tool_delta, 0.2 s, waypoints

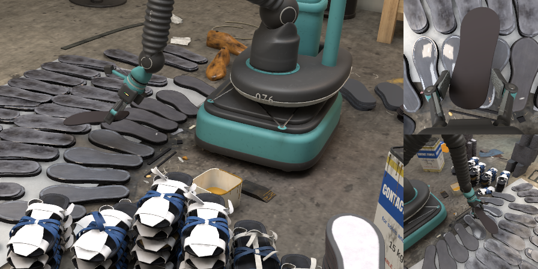R -221 900 1913, -50 86 11, 26 3 97, 78. Camera 1044, 3 44 90, 100 -6 0

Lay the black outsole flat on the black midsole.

R479547496501500498491
